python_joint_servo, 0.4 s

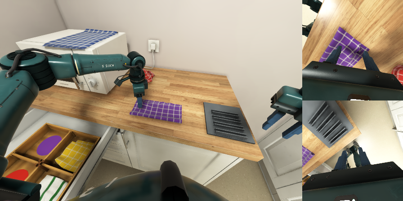R joints 135 75 -122 124 -75 94 -103, 346 -323 303, 0 0 -100, -52 -86 0, 35. L joints 95 28 -101 81 -85 82 -17, 530 135 195, 0 1 -100, 94 34 1, 66. Torso joints 408. Base. Head 8 42. Camera 112 12 583, 73 10 -67, 14 -99 0
right.servo_j([2.354, 1.312, -2.123, 2.161, -1.304, 1.647, -1.793])
right.gripper.move(0.035)
left.servo_j([1.656, 0.485, -1.767, 1.418, -1.483, 1.436, -0.299])
left.gripper.move(0.066)
torso.move(0.408)
base.move(0.000, 0.000, 0.000)
head.move(0.141, 0.735)

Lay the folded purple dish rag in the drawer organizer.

left.servo_j([1.663, 0.431, -1.761, 1.412, -1.471, 1.445, 0.036])
left.gripper.move(0.072)
head.move(0.144, 0.733)
